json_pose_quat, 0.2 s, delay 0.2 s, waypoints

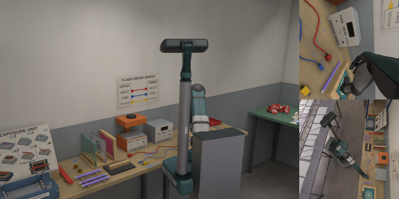R 683 -272 137, 17 -56 -81, 97 25 3, 15, tips 17 25 106, 17 68 107, 6 44 75. Base. Camera -1131 736 936, 91 -33 -26, -34 -94 1
{"arm": {"position": [0.683, -0.272, 0.137], "rotation": [0.252, 0.584, 0.751, -0.177], "gripper": 0.015, "thumb": [0.017, 0.025, 0.106], "index": [0.017, 0.068, 0.107], "middle": [0.006, 0.044, 0.075]}, "base": [0.000, 0.000, 0.000]}

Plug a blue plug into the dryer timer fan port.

{"arm": {"position": [0.688, -0.246, 0.066], "rotation": [0.253, 0.579, 0.754, -0.179], "gripper": 0.016, "thumb": [0.017, 0.026, 0.106]}}
